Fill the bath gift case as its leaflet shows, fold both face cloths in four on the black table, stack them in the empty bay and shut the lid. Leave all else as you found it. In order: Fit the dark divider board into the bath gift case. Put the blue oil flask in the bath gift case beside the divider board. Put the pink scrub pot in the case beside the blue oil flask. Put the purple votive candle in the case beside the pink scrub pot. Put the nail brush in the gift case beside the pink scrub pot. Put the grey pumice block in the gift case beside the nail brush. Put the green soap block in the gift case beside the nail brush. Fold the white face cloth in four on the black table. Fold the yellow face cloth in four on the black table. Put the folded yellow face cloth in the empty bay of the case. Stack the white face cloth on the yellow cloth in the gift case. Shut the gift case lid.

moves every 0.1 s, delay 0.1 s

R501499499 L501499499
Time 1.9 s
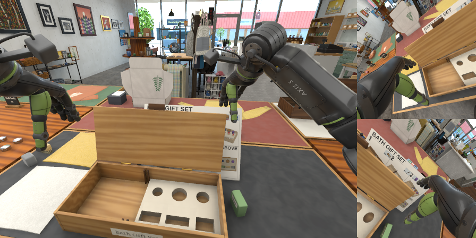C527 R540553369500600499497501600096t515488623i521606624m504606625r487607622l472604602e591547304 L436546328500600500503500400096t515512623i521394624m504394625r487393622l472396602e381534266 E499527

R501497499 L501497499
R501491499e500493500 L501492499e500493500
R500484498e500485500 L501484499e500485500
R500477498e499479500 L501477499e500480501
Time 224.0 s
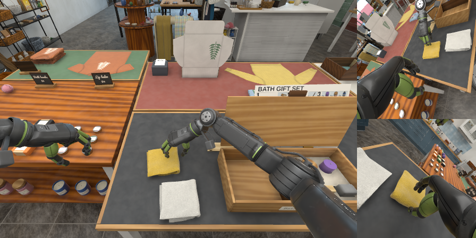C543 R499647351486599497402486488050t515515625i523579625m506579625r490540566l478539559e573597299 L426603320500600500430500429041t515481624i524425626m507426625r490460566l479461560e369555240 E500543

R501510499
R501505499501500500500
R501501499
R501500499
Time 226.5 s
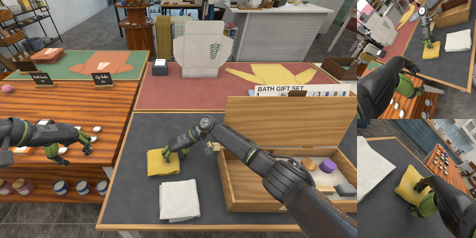C543 R499654352486599498402486487050t515514625i524579626m506579626r490540566l478539559e571599298 L426603320500600500430500429041t515481624i524425626m507426625r490460566l479461560e369555240 E500543

R500501499i500501499
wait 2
Ri500502500
hold
Rt500505500i500496501m500495500
hold
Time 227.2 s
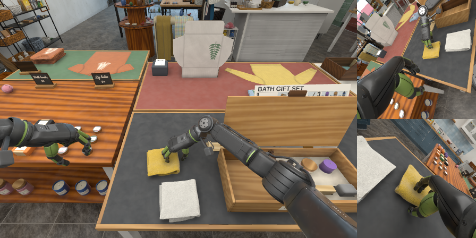C543 R498654352486599498402486487050t515514625i524579625m506579626r490540566l478539559e570599298 L426603320500600500430500429041t515481624i524425626m507426625r490460566l479461560e369555240 E500543

Rt500505500i500495501m500495500
Rt500505500i500495500m500494500
Rt500505500i500494500m500494500
R503501499t500505500i500493500m500494500
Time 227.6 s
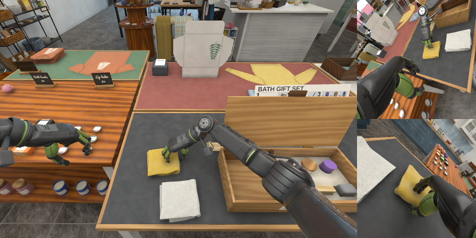C543 R498654352486599498402486487039t515521625i524575626m506574626r490540566l478539559e571599299 L426603320500600500430500429041t515481624i524425626m507426625r490460566l479461560e369555240 E500543

R503502499t500505499i500493499m500493499
Rt500505499i500492499m500493499
Rt500505500i500492499m500493499
Rt500503500
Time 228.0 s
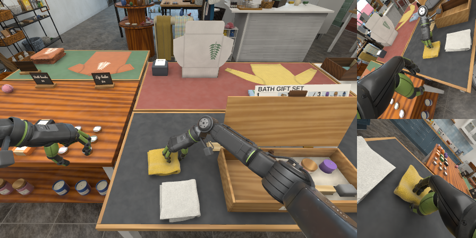C543 R498654352486599498402486487027t515527624i524569626m506569626r490540566l478539559e571599299 L426603320500600500430500429041t515481624i524425626m507426625r490460566l479461560e369555240 E500543

R503503499t500503501i500494500m500494500
Rt500504500i499493500m500494500
Ri499493499m500494499
Rt500506500i499497499m500498499
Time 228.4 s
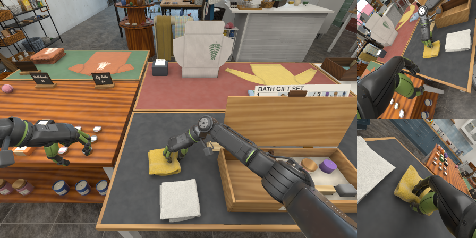C543 R498654352485599498402485487022t515530625i524566627m507566626r490540566l478539559e570599299 L426603320500600500430500429041t515481624i524425626m507426625r490460566l479461560e369555240 E500543

hold
Rt500506499
Rt500507499
Rt500507499
